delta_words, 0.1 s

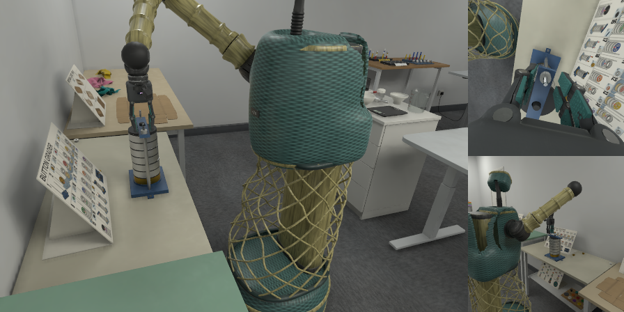R -304 413 1049, 1 100 0, -95 1 -32, 42. Base. Camera 698, 2 45 89, 100 -4 0

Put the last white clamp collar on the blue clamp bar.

R left 19 up 29 away 18 tipaway 0
